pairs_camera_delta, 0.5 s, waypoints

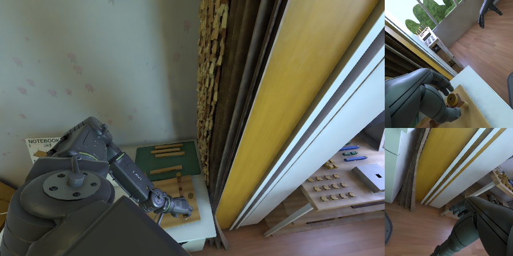R 312 679 540, -3 77 63, 31 -60 74, 81, tips 13 -10 103, 18 89 104, 3 90 105, -11 90 102, -24 88 86. L -45 377 663, 0 71 70, -99 12 -12, 32, tips 12 -17 104, 20 -62 105, 5 -62 105, -8 -34 56, -18 -32 50. Base. Head 35 45. Camera 1597, 0 -71 -70

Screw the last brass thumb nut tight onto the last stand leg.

R: position x=+0 y=+0 z=+0 | L: position x=+11 y=-9 z=+9 rotation rx=-0.1 ry=-26.8 rz=-26.4 grip=+1 thumb thumb_x=+0 thumb_y=+1 thumb_z=+0 index index_x=+0 index_y=+0 index_z=+0 middle middle_x=+0 middle_y=+0 middle_z=+0 ring ring_x=+0 ring_y=+0 ring_z=+0 little little_x=+0 little_y=+0 little_z=+0 | base forward=+0 left=+0 turn_left=+0.0 | head pan=-0.1 tilt=+0.0
